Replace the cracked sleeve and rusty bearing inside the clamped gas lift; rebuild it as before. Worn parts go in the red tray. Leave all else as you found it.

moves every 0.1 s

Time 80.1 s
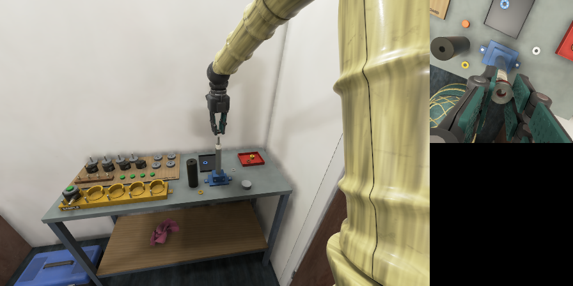C530 R503582415500600500597500525021e542468316 E475531

R502511491
R501508495
R500507498
R500506500
R500503500
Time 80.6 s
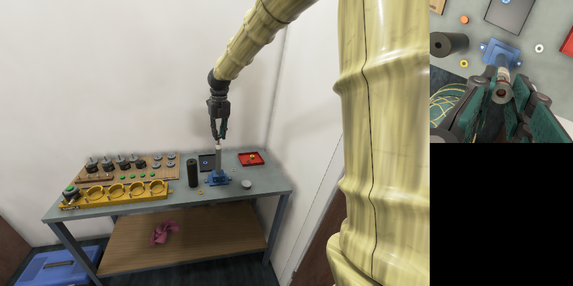C530 R504586414500600500597500525021e542468316 E475531

hold
hold
hold
R499511500
R499522500
R500521500
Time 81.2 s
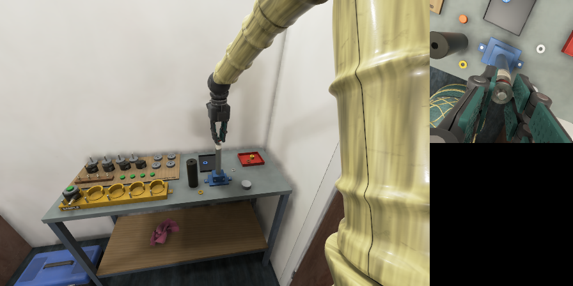C530 R503591414500600500597500525021e541469319 E475531

R500514499
R500506499
hold
hold
R500501500500500500519
